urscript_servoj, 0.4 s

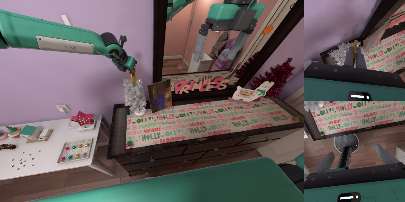R joints 154 50 -119 112 -47 98 -126, 428 -261 560, 0 0 -100, 0 -100 0, 110. L joints 125 21 -124 96 -82 41 -139, 686 18 386, 49 -31 -82, -54 -84 0, 8. Torso joints 805. Camera 135 -13 696, 68 -10 -73, -15 -99 0
servoj([2.6826, 0.8778, -2.0793, 1.9465, -0.8209, 1.7188, -2.1955]) # right
rq_move(0) # right
servoj([2.1807, 0.3697, -2.1558, 1.6801, -1.4297, 0.7076, -2.4174]) # left
rq_move(238) # left
set_torso([0.805])

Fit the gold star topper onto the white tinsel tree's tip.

servoj([2.1755, 0.3684, -2.1596, 1.6822, -1.4395, 0.7012, -2.4097]) # left
rq_move(255) # left
